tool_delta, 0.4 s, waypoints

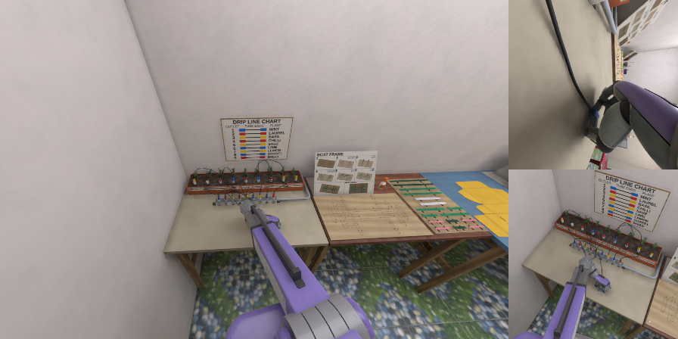R 119 893 501, 29 77 -57, 89 -1 45, 0, tips 17 38 103, 20 60 103, 7 33 79, -8 29 72, -16 30 63. Base. Camera 893, 0 64 76, 100 0 0

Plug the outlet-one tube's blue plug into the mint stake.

R499499498500499500501t504520485i504481487m500498494r500498494l501500496 B500500500
